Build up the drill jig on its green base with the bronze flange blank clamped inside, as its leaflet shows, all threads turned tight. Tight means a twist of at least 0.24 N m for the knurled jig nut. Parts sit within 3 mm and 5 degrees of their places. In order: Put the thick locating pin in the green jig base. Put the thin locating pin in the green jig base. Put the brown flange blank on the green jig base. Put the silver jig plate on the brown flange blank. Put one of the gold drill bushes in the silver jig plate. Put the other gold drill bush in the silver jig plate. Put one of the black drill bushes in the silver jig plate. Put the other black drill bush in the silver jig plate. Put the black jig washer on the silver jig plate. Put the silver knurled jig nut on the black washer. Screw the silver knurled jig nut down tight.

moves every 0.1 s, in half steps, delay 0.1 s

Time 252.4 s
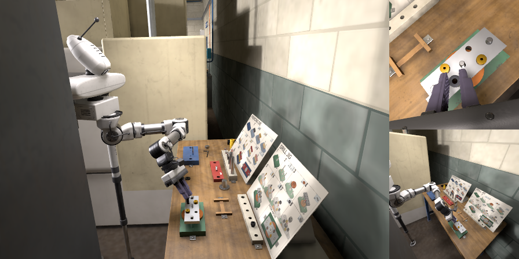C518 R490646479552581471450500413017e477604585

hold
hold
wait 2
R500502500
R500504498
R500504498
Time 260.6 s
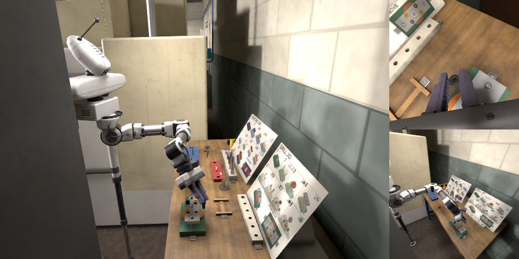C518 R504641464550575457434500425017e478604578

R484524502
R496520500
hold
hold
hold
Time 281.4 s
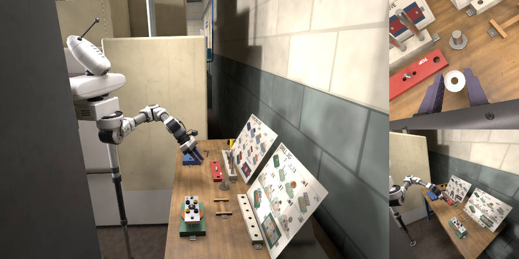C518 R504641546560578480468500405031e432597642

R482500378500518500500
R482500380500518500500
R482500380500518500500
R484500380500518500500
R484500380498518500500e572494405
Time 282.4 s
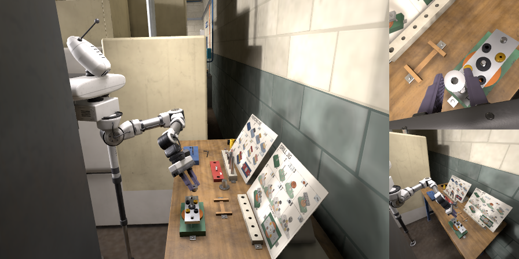C518 R496641482550578462439500421031e473594594

R489506426500512500500
R493516458
R496524482498502498500
R498518498
hold
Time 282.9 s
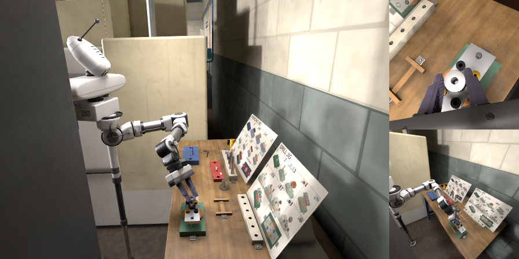C518 R495645472548578459435500424031e477597585

hold
R500500500
hold
R500502500
R500506500
R500510500
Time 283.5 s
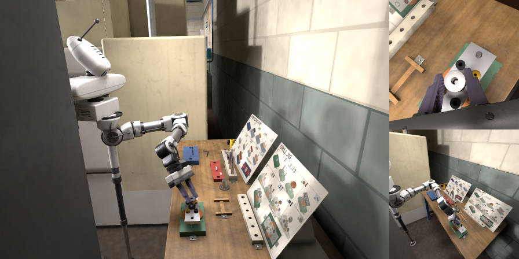C518 R495645472548578459435500424031e477597585

R500512500
R500512500
R500512500
R500508500
R500500500
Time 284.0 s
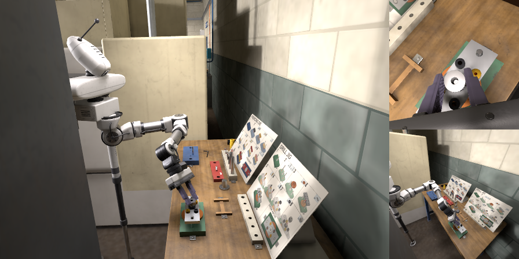C518 R495647472548577459435500424031e477599585

hold
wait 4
R500500500500500500510
R500500500500500500508
hold
hold
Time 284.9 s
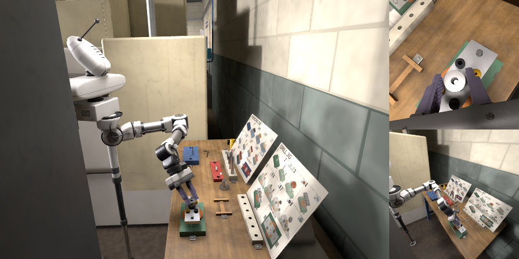C518 R495647472548577459435500424041e477599585

R500500500504500504500
R500502500510500510500
R500502500516500518500
R500504502520500522500
R498504502522500524500
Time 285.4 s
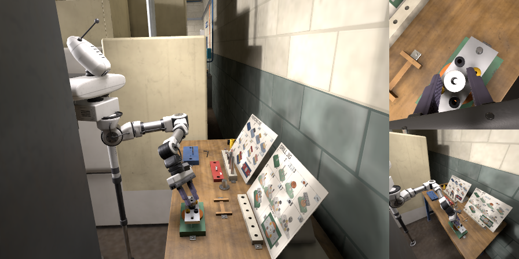C518 R495648472539586467435500424039e477596581

R498504502524500526500
R496504502526500528500
R498504504526500530500
R496502504524500528500
R496502504524500526500
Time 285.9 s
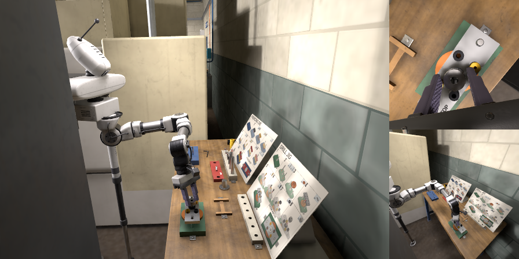C518 R494649473519597484435500424039e478594573

R496500502522500524500
R498502502520500522500
R498500502516500518500
hold
hold
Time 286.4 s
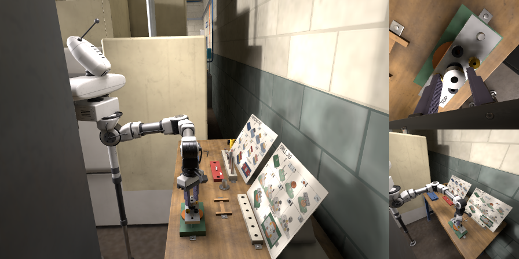C518 R493648473500600500435500424039e479594562

hold
R502502500
R502502500500494500500
R500502500500462500500
R500500500500426500500
R500500500500404498500
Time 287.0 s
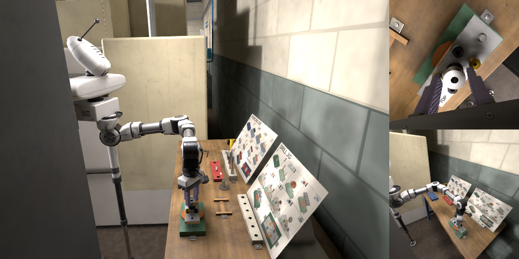C518 R493649473500600500448500414039e479593562

R500500500500400498500
R500500500502400500500
R500500500502400500500
R500500500500400500500
R500500500500400500500
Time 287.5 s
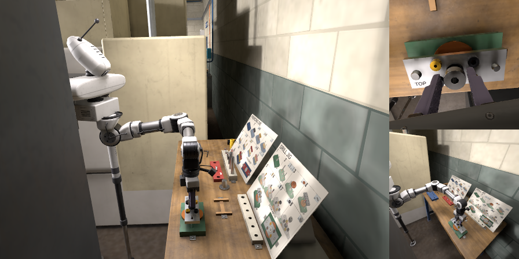C518 R493649473500600501532501405039e479590561

R500498500500400500500
R500500500500400498500
R500500500500400498500
R500500500500408500461e498490500
R500498500500442500500
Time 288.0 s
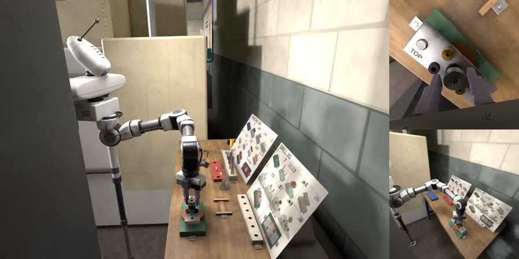C518 R493649473500600500593500464039e478586562

R500500500500488500500
R500500500500546500500
R500500500500590502500
R500500500500612502500
R500500500500616500500
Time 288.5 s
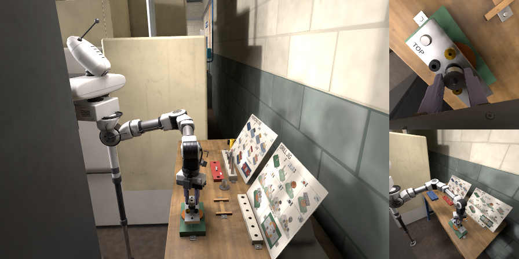C518 R493649473500600500582500443031e478588561

R500500500500618500500e504522500
R500500500500618502500
R498500500500618502500
R498500502500616502500
R498500502500616500500
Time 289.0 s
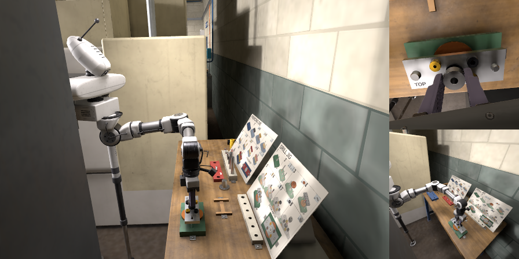C518 R493649473500600500494500400031e479592561

R498500502500618502500
R498500502500618502500
R498500502500618502500
R498502502500616502500
R500502502500618502500e502520500
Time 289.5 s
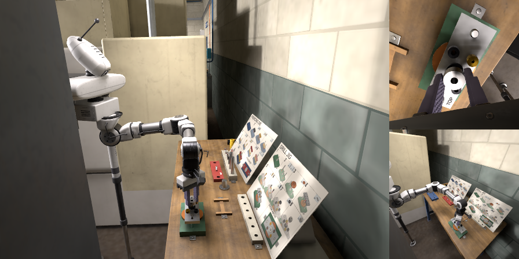C518 R493649473501600500412501453031e479594561

R500502502500618502500
R500502504500618502500
R500502504500616502500
R500502504500616502500
R500502502500616502500
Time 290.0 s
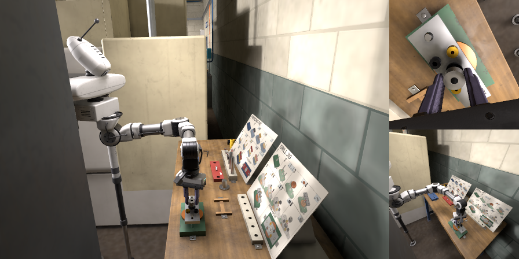C518 R493649473501600500409501542031e479597562

R500502502502618502500
R502502502502618500500
R502502502500618500500
R502502502500616500500
R502502502500616500500e500510500
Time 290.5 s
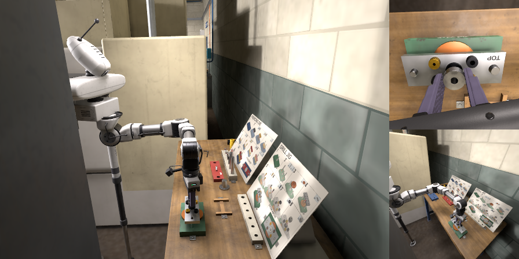C518 R493649473500600500498500600031e479598562

R502502502500618500500
R502502502500618500500
R502502500500618500500
R500502500500610502510
R500502500500574502508
